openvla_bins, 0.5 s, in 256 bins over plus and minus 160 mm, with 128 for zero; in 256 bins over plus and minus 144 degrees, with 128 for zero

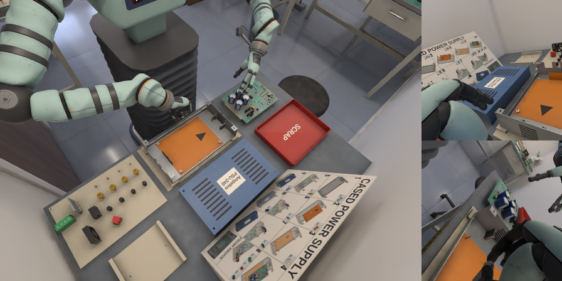R -98 -83 779, 5 61 79, 85 -44 29, 1, tips 15 28 90, 16 47 91, 6 36 58. L 101 -206 780, -52 60 61, -16 -77 62, 80, tips 13 7 104, 18 -84 106, 3 -86 105. Base. Camera 731, 8 -47 -88

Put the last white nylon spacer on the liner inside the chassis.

164 112 170 129 124 121 0 128 129 128 128 127 128 128 128 127 128 128 128 128 128 128 252 128 128 128 128 128 128 128 128 128 128 128 128
